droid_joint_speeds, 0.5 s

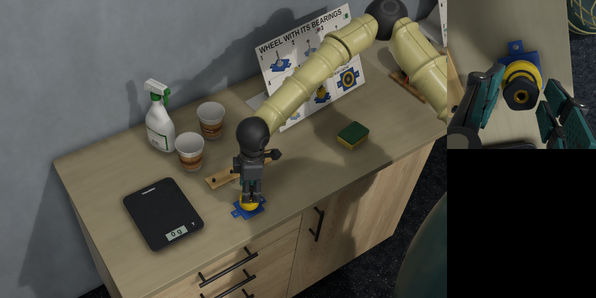R joints 111 28 66 113 103 71 -141, 645 2 90, 0 0 -100, -63 78 0, 51. Torso joints 634. Base. Camera 188 761 1252, 39 -54 -75, -81 -58 0

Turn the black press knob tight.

[0.00, 0.00, 0.00, 0.00, 0.00, 0.00, -0.04, 0.75, 0.000, 0.000, 0.000, 0.000]
